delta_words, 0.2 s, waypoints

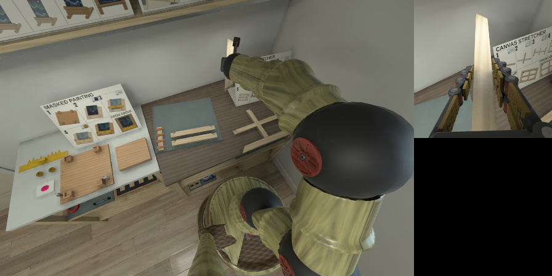R 114 496 676, 7 56 83, 100 1 -9, 35. Base. Camera 914, 0 88 47, 100 0 0

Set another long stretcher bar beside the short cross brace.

R right 37 down 36 away 1 cw 15 close 11 B500500500
